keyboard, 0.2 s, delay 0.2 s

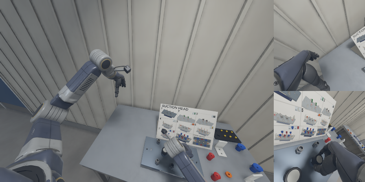R 267 650 271, -1 100 0, 93 0 37, 19, tips 15 23 125, 15 69 126, 6 45 63, -10 42 56, -22 42 51. L -102 301 483, 0 100 0, -25 0 -97, 96, tips 15 12 123, 21 -106 124, 4 -106 125, -13 -107 122, -28 -104 102. Base. Camera 767, 0 54 84, 100 0 0

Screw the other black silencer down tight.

R> d1 s1 q1 x15 thumb -1 -11 3 index -3 12 4
